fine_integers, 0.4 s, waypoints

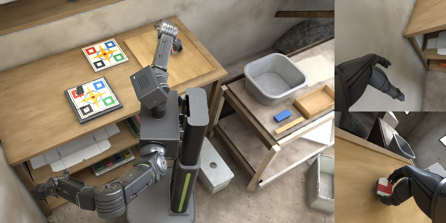R -67 -737 33, 0 0 -100, -99 17 0, 37, tips 13 12 104, 20 63 105, 5 60 105, -8 34 52, -17 33 47. L 519 268 111, 0 -1 -100, -98 18 0, 79, tips 13 7 104, 20 -85 106, 5 -85 105, -8 -34 55, -18 -33 50. Base. Camera 93 832 1492, -6 -59 -80, -100 1 6
-6703,-73662,3269,-20262,24003,22,3687,1254,1218,10448,1995,6317,10516,497,6014,10530,-844,3369,5170,-1731,3276,4676,51858,26790,11062,20115,-24071,71,7908,1302,688,10437,1971,-8470,10562,549,-8491,10538,-822,-3392,5549,-1756,-3331,5001,0,0,0

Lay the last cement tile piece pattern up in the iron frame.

-3694,-72501,6327,-22193,22235,66,2213,1332,2791,10193,1881,5625,10419,498,5178,10291,-842,3366,4911,-1772,3401,4376,51861,26807,11055,20111,-24070,82,7894,1287,738,10428,1959,-8379,10562,546,-8471,10545,-823,-3390,5585,-1824,-3339,4929,9,-4,2
